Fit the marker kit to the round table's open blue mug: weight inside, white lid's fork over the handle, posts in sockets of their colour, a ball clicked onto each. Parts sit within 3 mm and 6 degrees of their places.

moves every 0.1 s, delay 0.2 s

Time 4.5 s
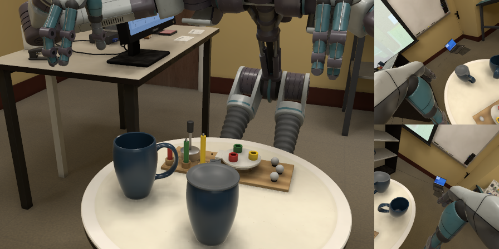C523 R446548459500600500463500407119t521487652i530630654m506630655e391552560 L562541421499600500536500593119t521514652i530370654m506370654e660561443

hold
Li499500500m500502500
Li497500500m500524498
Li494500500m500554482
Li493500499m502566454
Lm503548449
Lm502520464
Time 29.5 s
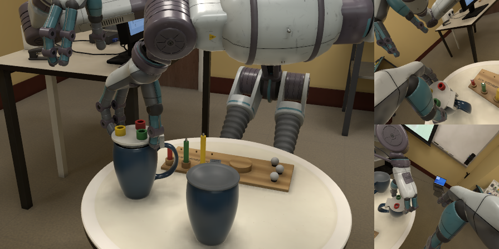C523 R446548459500600500463500407119t521487652i530630654m506630655e391552560 L476584431500600499579499439083t522493654i533390655m509390654e605523425

L500502500
L500501500
hold
hold
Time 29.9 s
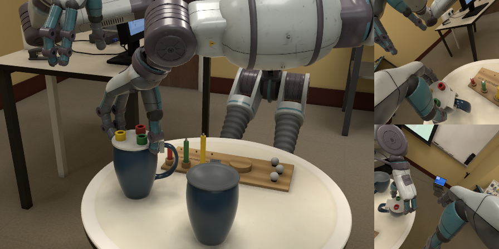C523 R446548459500600500463500407119t521487652i530630654m506630655e391553560 L476585431500600499579499439085t522494653i533388655m509389655e605523425

Lt500494500i500503500m500503500
Lt500499500i500500501m500500501
L500501500t500501500i500499500m500499500
hold
Lt500501500i500499499m500499499
Lt500501500i500499500m500499500
Lt500505500i500495500m500495500
Lt500505500i500496500
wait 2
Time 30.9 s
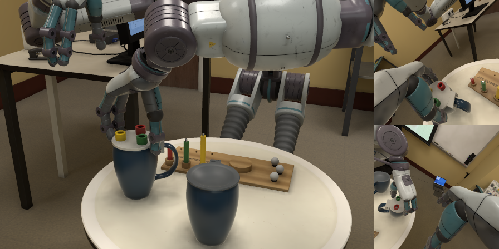C523 R446548459500600500463500407119t521487652i530630654m506630655e391553560 L476586431500600499579499439094t522498653i534384654m509385654e605523425

L500498500
L500494500
L500488500
L500482500
L500481500
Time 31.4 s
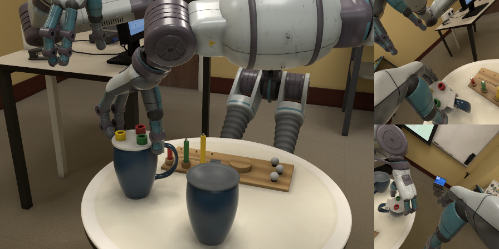C523 R446548459500600500463500407119t521487652i530630654m506630655e391553560 L476584431500600499579499439096t522500653i534384654m509384654e605522425

L500484500e501489501
L500490500
L500494500
L500497500500500500500
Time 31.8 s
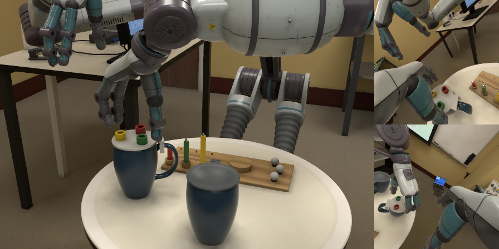C523 R446548459500600500463500407119t521487652i530630654m506630655e391552560 L476577431500600499579499439096t522500653i534384654m509384654e605518425

hold
hold
hold
L501497503500501500500t500499500i500503501m500502501
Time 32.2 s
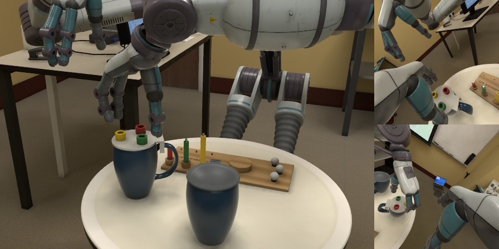C523 R446548459500600500463500407119t521487652i530630654m506630655e391552560 L476576431500600499579499439096t522500653i534383654m509384654e605518425

L504494507500503500500t500496500i500507501m500506501
L510494516500508500500t500492500i500510500m500509500
L515498525500513500500t500490500i500510500m500510500
L519505531500516500500t500489500i500509500m500511500e508504500
